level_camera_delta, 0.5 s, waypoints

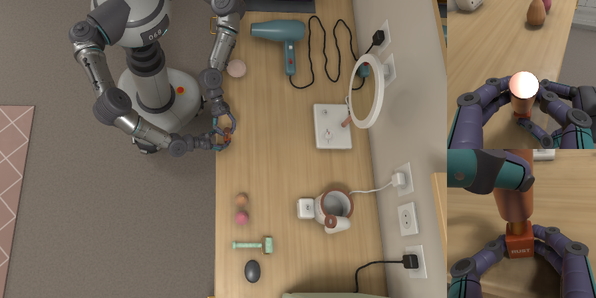R 67 1171 409, 93 29 23, 24 0 -97, 16, tips 0 -15 96, 8 12 96, -8 12 97. L 69 1109 412, 33 55 -77, -94 13 -31, 14, tips 0 14 96, 8 -10 96, -8 -12 97. Camera 1945, 5 95 30, 100 -5 0

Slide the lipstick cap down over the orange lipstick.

R500500500500500500485t500518491i500486494m500486494 L502502500499500504487t500487495i500509496m500513495
